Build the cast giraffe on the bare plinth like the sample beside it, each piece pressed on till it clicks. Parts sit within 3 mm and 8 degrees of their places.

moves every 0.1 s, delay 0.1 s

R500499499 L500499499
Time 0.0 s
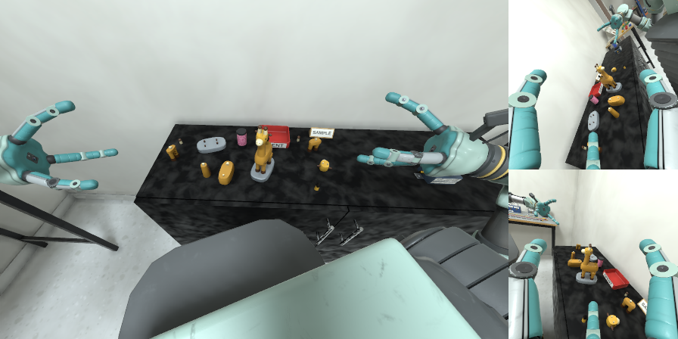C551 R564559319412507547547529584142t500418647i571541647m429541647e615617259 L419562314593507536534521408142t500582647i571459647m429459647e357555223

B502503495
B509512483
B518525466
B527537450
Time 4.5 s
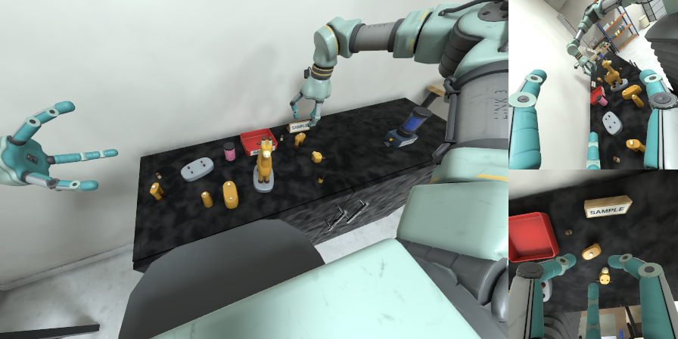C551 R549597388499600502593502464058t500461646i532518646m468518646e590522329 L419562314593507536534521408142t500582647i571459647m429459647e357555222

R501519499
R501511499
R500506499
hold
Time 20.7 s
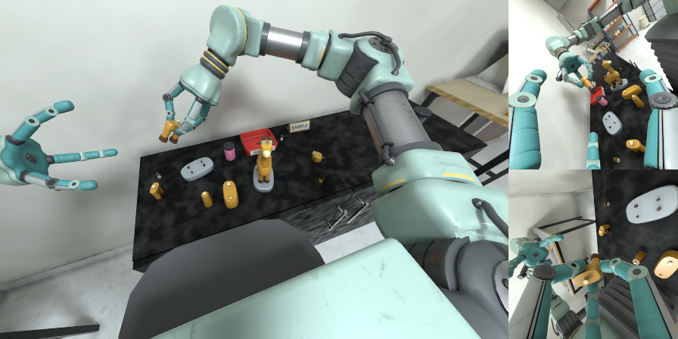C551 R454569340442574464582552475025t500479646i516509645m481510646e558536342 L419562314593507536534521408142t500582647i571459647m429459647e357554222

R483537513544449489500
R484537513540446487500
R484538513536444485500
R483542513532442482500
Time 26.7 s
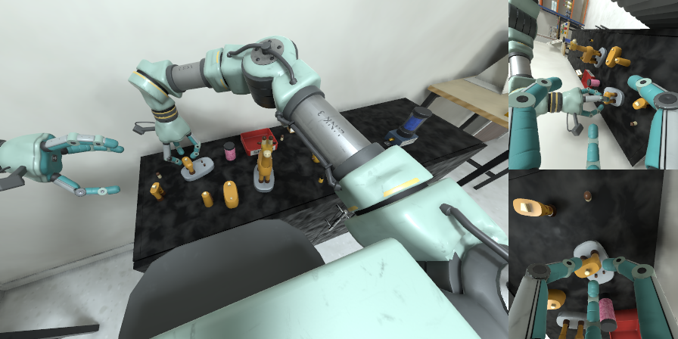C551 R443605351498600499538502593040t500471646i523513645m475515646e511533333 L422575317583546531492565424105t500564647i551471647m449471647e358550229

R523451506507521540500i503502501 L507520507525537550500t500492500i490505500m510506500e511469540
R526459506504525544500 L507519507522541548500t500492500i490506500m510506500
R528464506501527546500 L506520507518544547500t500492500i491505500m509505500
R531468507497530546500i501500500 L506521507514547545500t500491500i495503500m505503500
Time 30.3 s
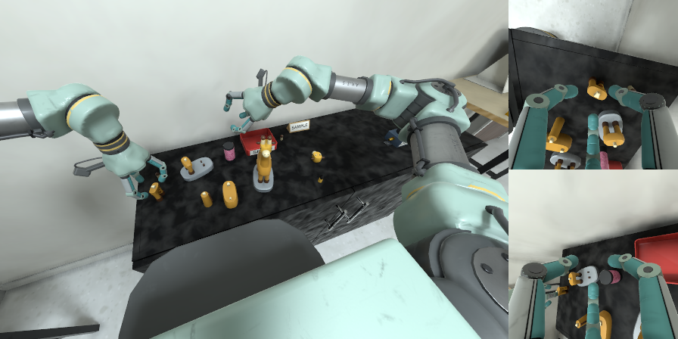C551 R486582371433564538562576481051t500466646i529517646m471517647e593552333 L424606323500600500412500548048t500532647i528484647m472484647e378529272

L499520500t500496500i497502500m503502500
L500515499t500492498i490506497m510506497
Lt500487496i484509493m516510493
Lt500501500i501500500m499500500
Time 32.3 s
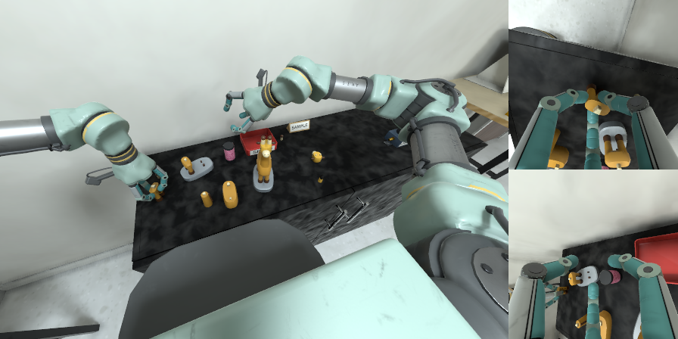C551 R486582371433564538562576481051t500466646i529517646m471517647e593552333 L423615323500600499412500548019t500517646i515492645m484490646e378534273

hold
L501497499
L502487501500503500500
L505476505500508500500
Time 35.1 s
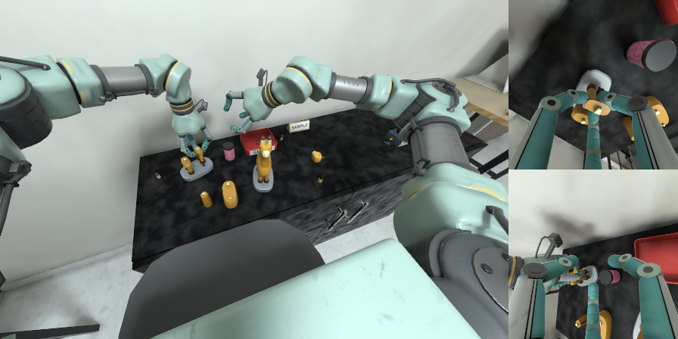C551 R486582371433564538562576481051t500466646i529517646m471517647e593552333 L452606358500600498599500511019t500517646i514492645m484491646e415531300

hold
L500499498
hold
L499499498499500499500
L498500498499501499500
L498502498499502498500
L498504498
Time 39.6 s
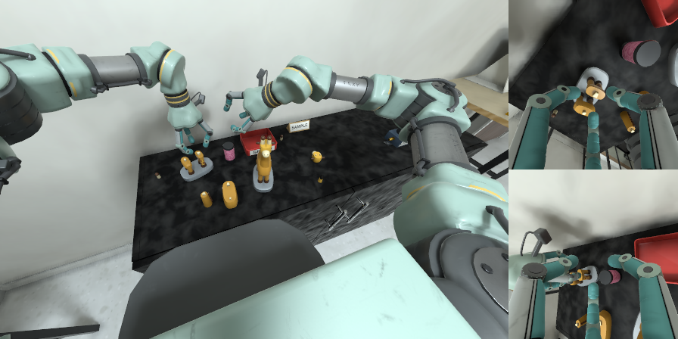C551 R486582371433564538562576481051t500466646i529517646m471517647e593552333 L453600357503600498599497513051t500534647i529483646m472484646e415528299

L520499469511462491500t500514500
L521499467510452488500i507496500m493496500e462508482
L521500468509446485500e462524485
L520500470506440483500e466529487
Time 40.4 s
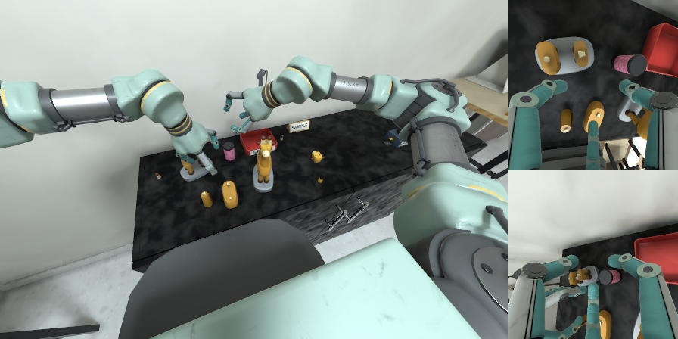C551 R486582371433564538562576481051t500466646i529517646m471517647e593552333 L465601342517596522539473588087t500552647i544474646m456474647e396535291

L520501473485430485500
L520501473482430489500
L521502473480430492500
L523503472479431497500
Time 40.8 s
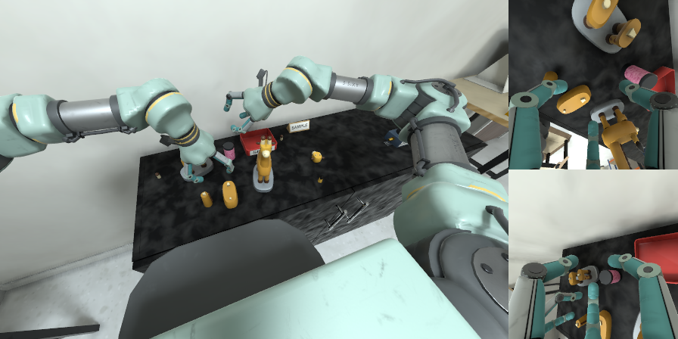C551 R486582371433564538562576481051t500466646i529517646m471517647e593552333 L471601334516597520468486594087t500552647i544474646m456474647e397541292

L525504470479432501500
L526507468481438505500
L525511468484449507500
L521515472489463507500
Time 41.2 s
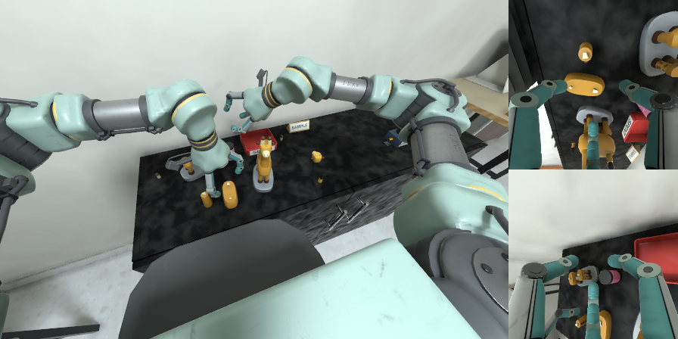C551 R486582371433564538562576481051t500466646i529517646m471517647e593552333 L478603325506600507416502554087t500552647i544474646m456474647e406543298

L514516480
L507515489497489502500
L502511494
L500508497
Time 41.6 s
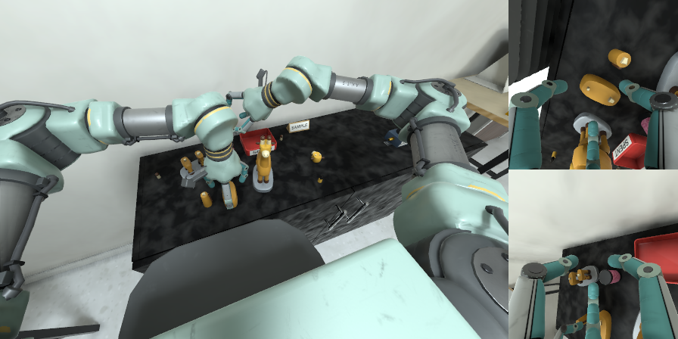C551 R486582371433564538562576481051t500466646i529517646m471517647e593552333 L482608319500600500405500531087t500552647i544474646m456474647e413546302

hold
L500502499
hold
hold
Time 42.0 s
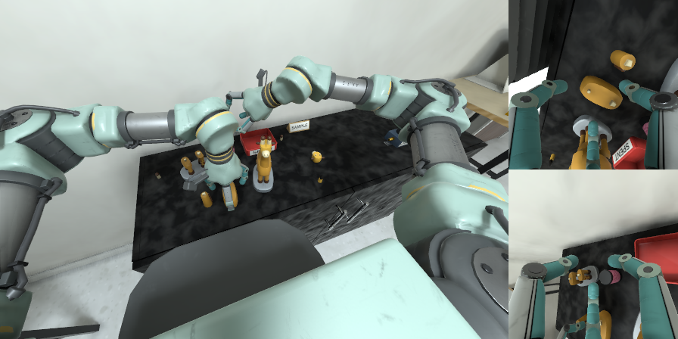C551 R486582371433564538562576481051t500466646i529517646m471517647e593552333 L482610319501600500405501530087t500552647i544474646m456474647e414548302

hold
L499509499t500497500i497502500m503502500
L499518499500500501500t500488500i490506500m510506500
L500525499i490506500m510506500
L500526499t500497500i495503500m505503500
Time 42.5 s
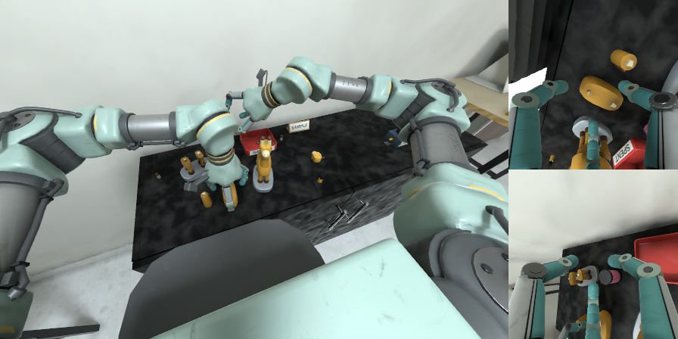C551 R486582371433564538562576481051t500466646i529517646m471517647e593552333 L482612319501600500405501531080t500548647i542476646m458476647e414549302

L500522499t500490498i486508497m514508497
L500517499t500497500i497502500m503502500
L499510499t500489498i489506498m511507498
Lt500502500i504498501m496498501
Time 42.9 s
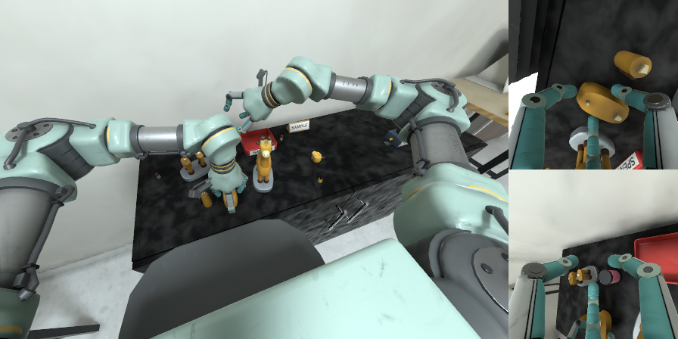C551 R486582371433564538562576481051t500466646i529517646m471517647e593552333 L482619319500600500405500530054t500537646i530483645m470483645e414554302

hold
Lt500505501i506497501m494496501
Lt500502501i503498501m497498501
hold
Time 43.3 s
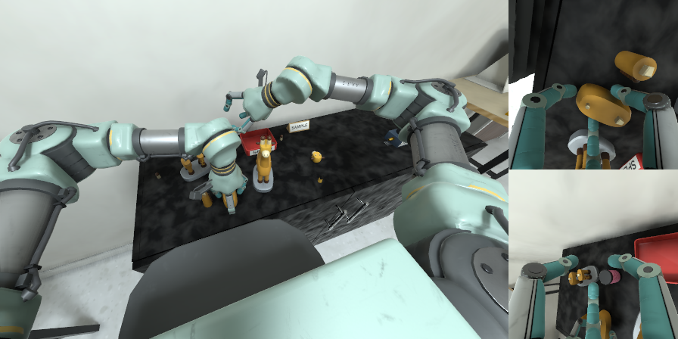C551 R486582371433564538562576481051t500466646i529517646m471517647e593552333 L482620319500600500405500530060t500539646i533481646m467481646e414555302

L500499498t500496500i497502500m504502500
Lt500488500i489506500m511506500
Lt500488500
Lt500495499i493504498m507504498
Lt500490495i486508493m515509493
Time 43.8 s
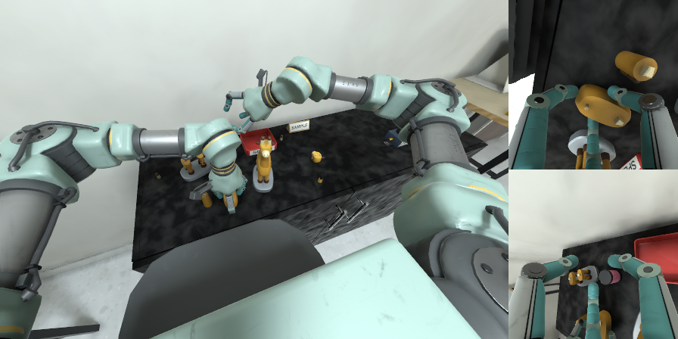C551 R486582371433564538562576481051t500466646i529517646m471517647e593552333 L482620319500600500405500530050t500532647i528484647m471483647e414555302

Lt500482492i476514488m525515487
Lt500480492i475514488m525516487
Lt500480492i477513489
hold
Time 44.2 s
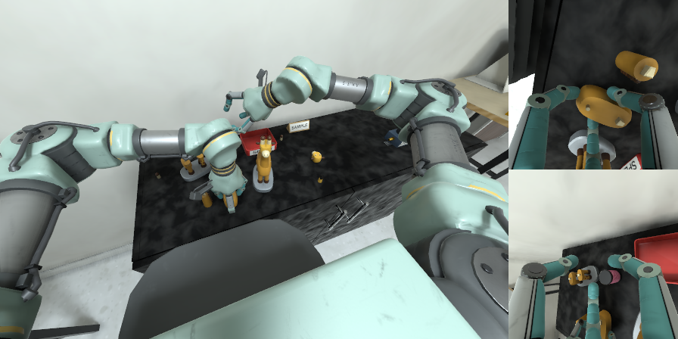C551 R486582371433564538562576481051t500466646i529517646m471517647e593552333 L482621319500600500405500530046t500532646i526485645m473484646e414555302

Li478512489
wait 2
L497488500501502499500
L493476503503504497500
L482462511509514493500
L469453520516525489500
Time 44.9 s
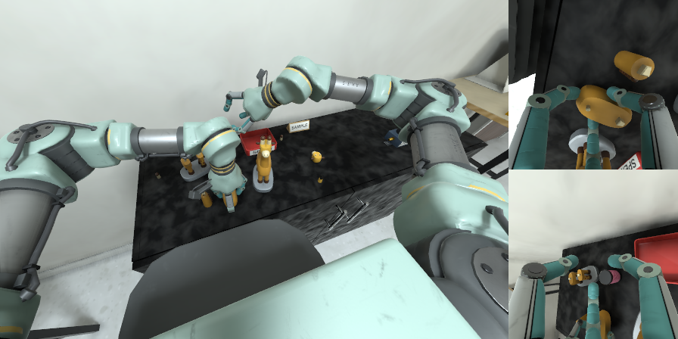C551 R486582371433564538562576481051t500466646i529517646m471517647e593552333 L482619319500600500405500532046t500532646i526485645m473484646e413554302

L457451529521538490500
L449453535522548494500
L447459539517554502500e458462468
L447464541510556510500
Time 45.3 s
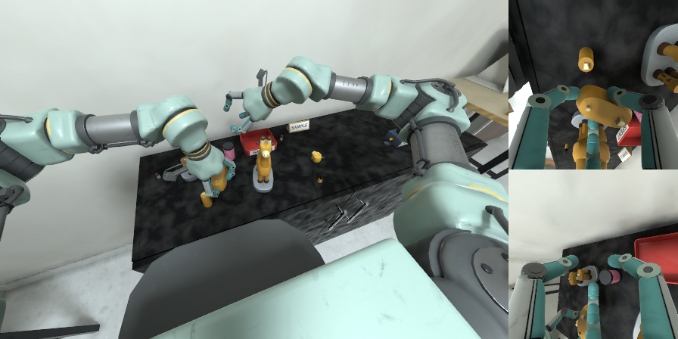C551 R486582371433564538562576481051t500466646i529517646m471517647e593552333 L472606327513598515419502559046t500532646i526485645m473484646e399547294

L448471543500553515500
L448476543492549518500
L451483540488540516500
L458491535488529512500
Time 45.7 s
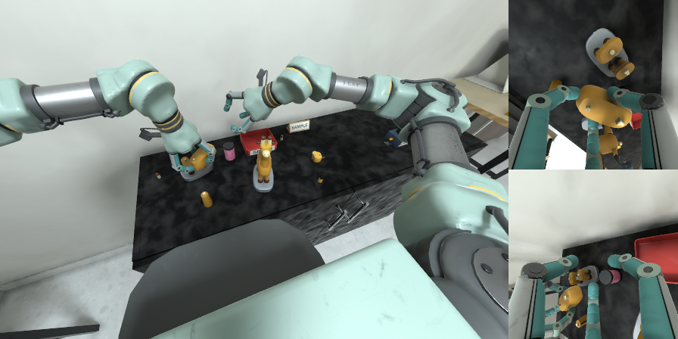C551 R486582371433564538562576481051t500466646i529517646m471517647e593552333 L457597340510599513462491592046t500532646i526485645m473484646e395534290

L468500525492518507500i478512490m524516488
L480507514495509504500
L490510506
L496509501
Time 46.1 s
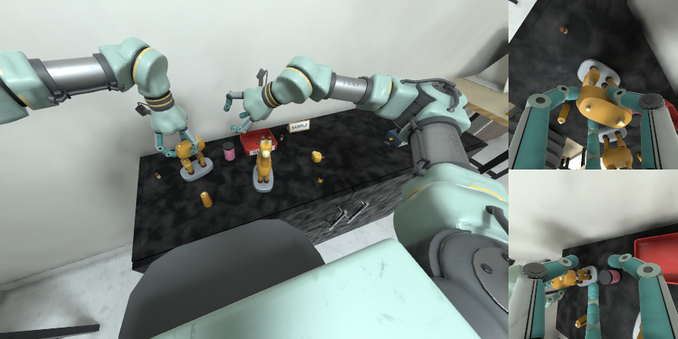C551 R486582371433564538562576481051t500466646i529517646m471517647e593552333 L445596349502600501487499599046t500532646i526485645m473484646e401529292

L499507499
hold
hold
hold
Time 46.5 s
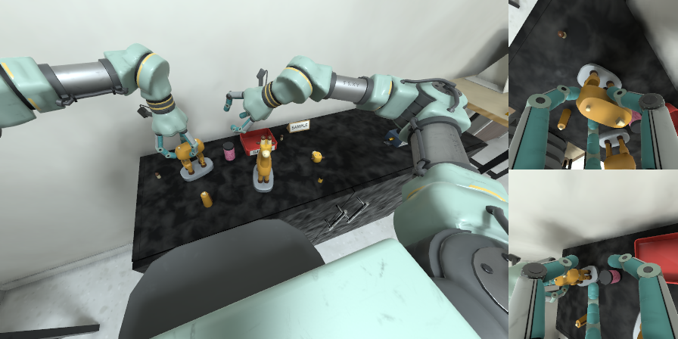C551 R486582371433564538562576481051t500466646i529517646m471517647e593552333 L444598349501600500488500599046t500532646i526485645m473484646e402531293

Lm524517487
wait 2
L499499499
L498500499501501499500
L497502499
L498504498
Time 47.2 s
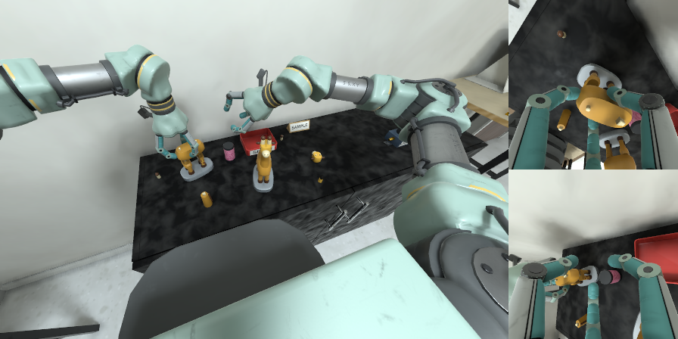C551 R486582371433564538562576481051t500466646i529517646m471517647e593552333 L444599349501600500488500599046t500532646i526485645m472485646e401531293

L499505498
L499506498
L499506499
L499506499
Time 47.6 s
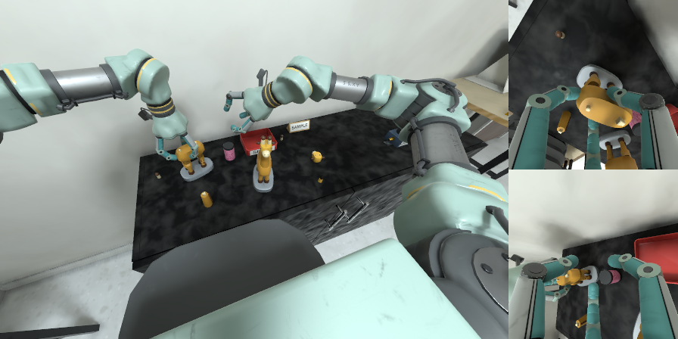C551 R486582371433564538562576481051t500466646i529517646m471517647e593552333 L444601349501600501489499599046t500532646i526485645m472485646e401532293

L500506499
L500506499
L500507498
L499507498
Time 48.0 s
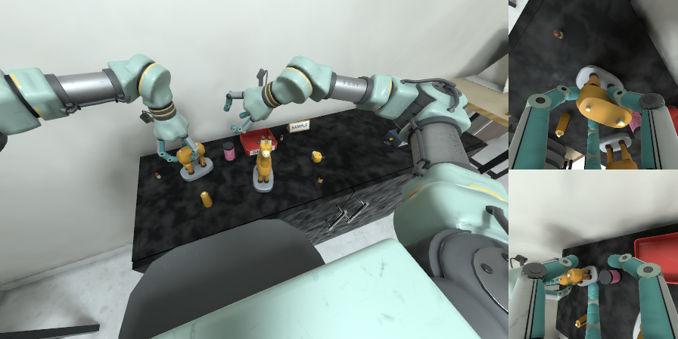C551 R486582371433564538562576481051t500466646i529517646m471517647e593552333 L444603350501600501489499599046t500532646i526485645m472485646e400534293

L499509498
L499510499
L499512499
L499514499
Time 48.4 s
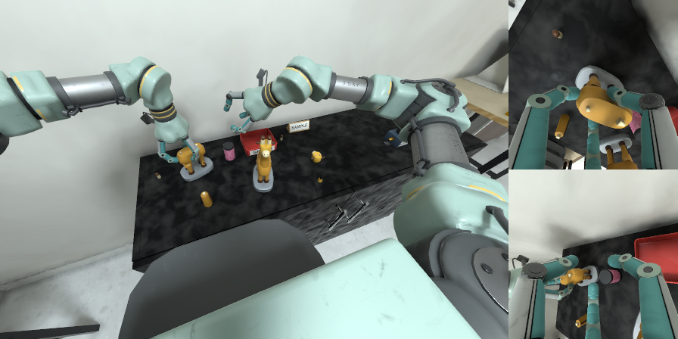C551 R486582371433564538562576481051t500466646i529517646m471517647e593552334 L444604350502600502489498599046t500532646i526485645m473485646e400534294

L500516499t500481493i478513489m525514488
L499499499
hold
hold
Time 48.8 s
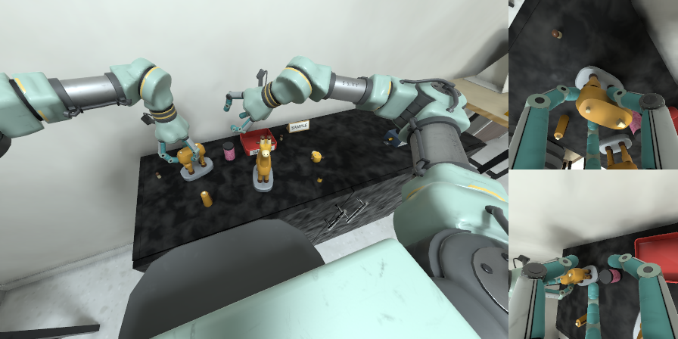C551 R486582372433564538562576481051t500466646i529517646m471517647e593552334 L444604351502600502489498599045t500531645i525485644m473484645e400535294

hold
hold
hold
R507490496 L499499499t500491497i488507496m513508496
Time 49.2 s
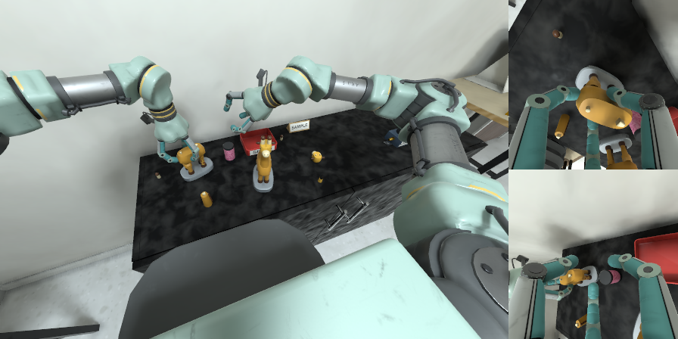C551 R486582371433564538562576481051t500466646i529517646m471517647e593552333 L444603350502600501489499599045t500531645i525485644m473484645e400534293

R518483493501500499500 L499497499t500499500i499500500m501500500
R541484492503502498500 L499496499t500501500i501499500m499499500
R563492491506504496500 L499493499t500503500i502499500m498499500
R580505493510507492500 L500483498t500504500i503499500m498499500
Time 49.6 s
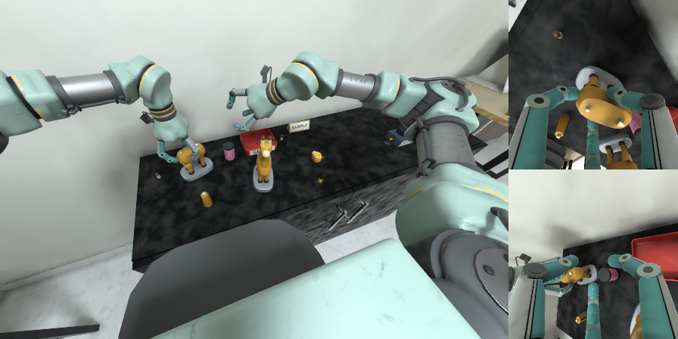C551 R490579370434564539562576481051t500466646i529517646m471517647e597550331 L444603350502600501489499599049t500532646i526484645m471482646e400534293

R589514494514509489500 L499471498502500499500t500507500i507497500m495498500
R590522489514510486500 L494464495507500497500t500506501i507496501m494497500
R587527481512510484500 L486463491514500493500t500505501i506497501
R579530469501508479500 L477473487525500489500i504498501
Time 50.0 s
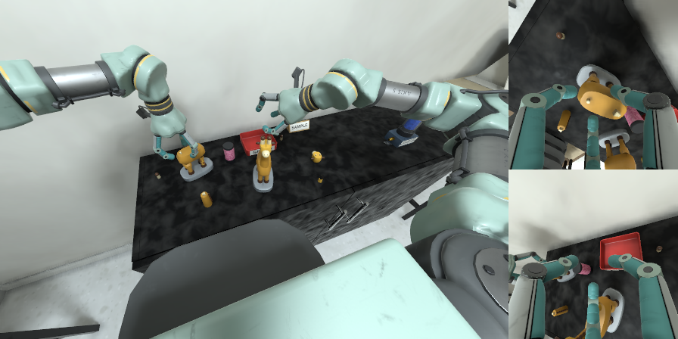C551 R514582369443564551568572485051t500466646i529517646m471517647e614551317 L443597350502600503489498599060t500539646i532481645m467480646e399530292

R570530459488506474500 L470482484534500486500
R559530453474504469500 L466493481541500484500t500501500
R550528452465503467500e493485508 L465500480545499484500t500501500
R546529453458502467500 L462506478546499487500
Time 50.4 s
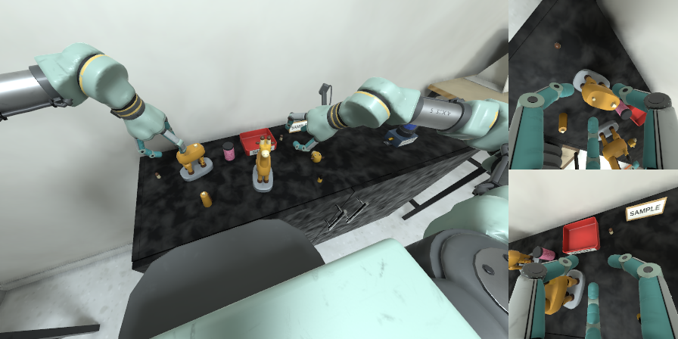C551 R537592359463577552581554477051t500466646i529517646m471517647e625551305 L436591347513594531487471595066t500541647i535479646m464479646e380533277

R545530455456501469500 L458510475543498491500
R543531460462500476500 L449516471533497499500
R538531468472500484500 L440521467520496506500
R527527479483500491500 L435526467509496510500
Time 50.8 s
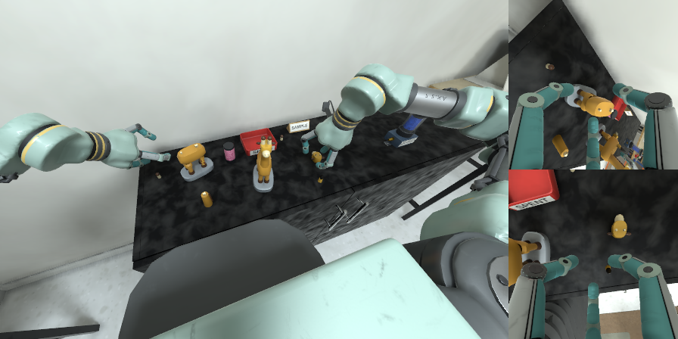C551 R553602345492599515591513461051t500466646i529517646m471517647e622548309 L424593342522570568480435573067t500542647i535479646m464479646e363550251

R516523489 L435528468502496511500
R507516495 L444526474
R502510499 L456521480
R500506499 L472514487499499502500
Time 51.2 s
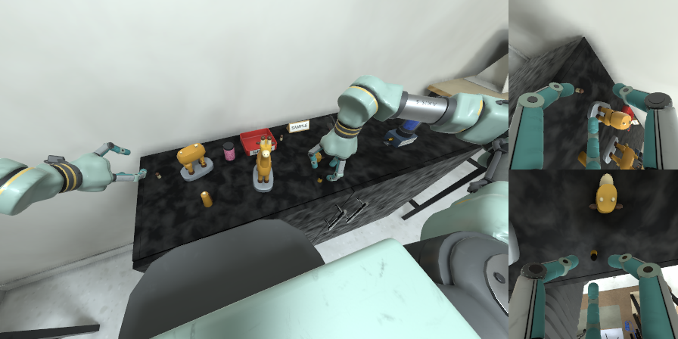C551 R559610340499600501592501460051t500466646i529517646m471517647e623550309 L405601334512566574484428567067t500542647i535479646m464479646e358555233

hold
hold
hold
hold
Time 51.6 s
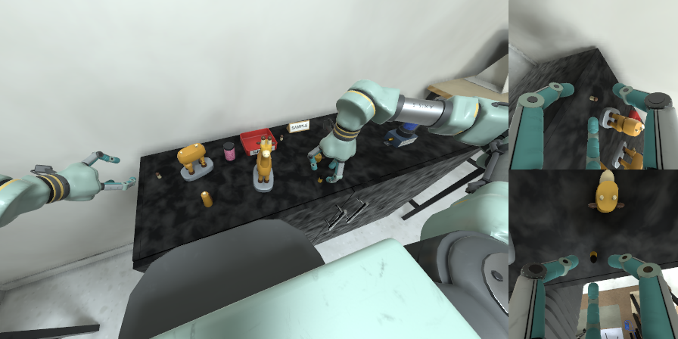C551 R560612340500600500592500460051t500466646i529517646m471517647e623550309 L398605331511567574485428568067t500542647i535479646m464479646e357556227

R500510500t500504500i497498500m504498500
R501520501t500511500i490494500m510494500
R501528501t500511500i490494500m510494500
R501529501500501500500i493496500m506496500
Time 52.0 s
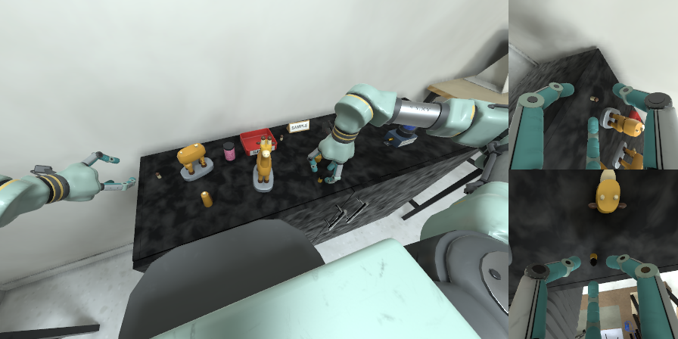C551 R560615340500600500592500460040t500472646i525514647m476514647e623551309 L398605331510567573485428568067t500542647i535479646m464479646e357556227

R501524500t500503499i495497498m505497498
R500519500t500502500i497499500m503498500
Ri497498499m503498499
Rt500505499i494497498m506496498
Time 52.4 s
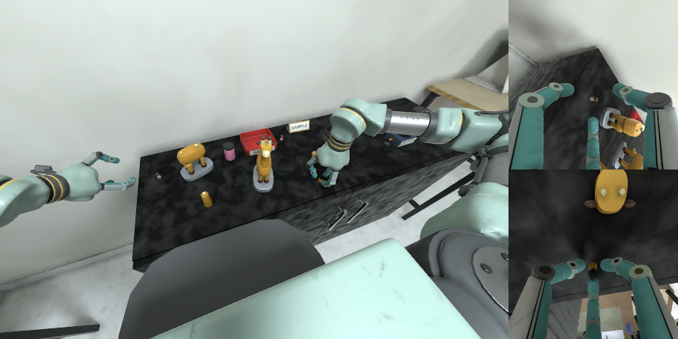C551 R560622341500600500591500459027t500478646i518511646m482510646e622554309 L398605331510567573485428568067t500542647i535479646m464479646e357556227

Rt500500501i499500500m501500500
Rt500503499i496498499m504498499
Rt500498501i503502502m497502502
Rt500500501i502501501
Rt500503500i499499501m501499501
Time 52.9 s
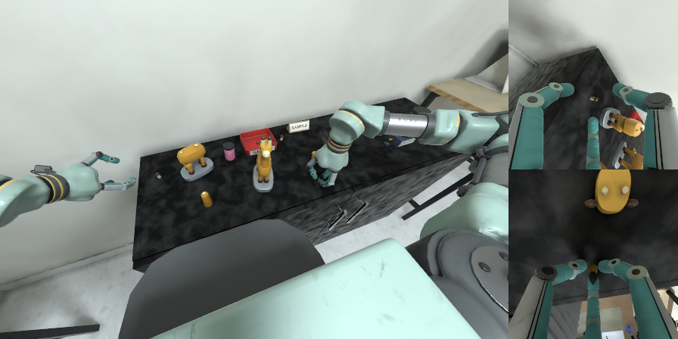C551 R560623341500600500591500459021t500480646i516509646m485509646e622554310 L398605331510567573485428568067t500542647i535479646m464479646e357556227

Rt500505500m504498500
Rt500506500i497498501
Rt500505500i496498500m504497500
Ri496498500m503498500
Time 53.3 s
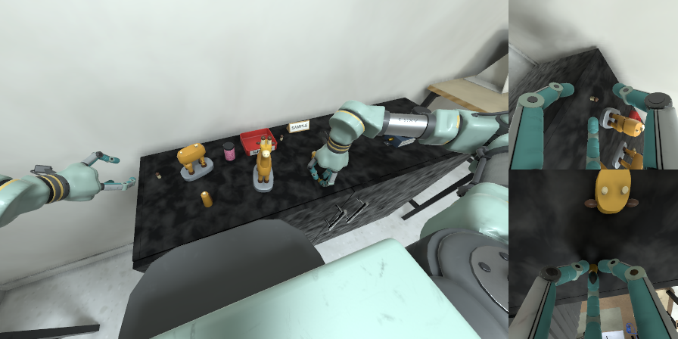C551 R560623341500600500591500459015t500485647i514508647m487508646e622554310 L398605331510567573485428568067t500542647i535479646m464479646e357556227

Rt500503498i495497497m504497498
Rt500506497i492495496m509495496
Ri494496497m507496497
Rt500505498i495497498m506497497
